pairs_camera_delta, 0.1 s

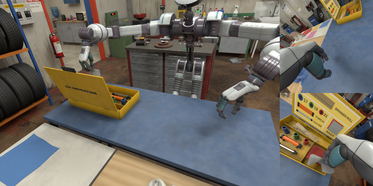R -367 -181 1232, 19 70 69, -43 69 -58, 0, tips 21 44 154, 29 62 155, 6 63 154. L 427 93 793, 7 86 50, 98 -16 13, 40, tips 21 -28 153, 30 -88 155, 6 -88 155. Base. Camera 668, -7 -86 -51

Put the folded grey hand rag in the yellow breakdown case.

R: position x=+5 y=+0 z=+15 rotation rx=+0.0 ry=+0.1 rz=-0.1 grip=+1 thumb thumb_x=+3 thumb_y=+21 thumb_z=-7 index index_x=-1 index_y=-14 index_z=-5 middle middle_x=+0 middle_y=-5 middle_z=-2 | L: position x=+0 y=+0 z=+0 grip=-1 thumb thumb_x=+0 thumb_y=+0 thumb_z=+0 index index_x=+0 index_y=+0 index_z=+0 middle middle_x=+0 middle_y=+0 middle_z=+0 | base forward=+0 left=+0 turn_left=+0.0
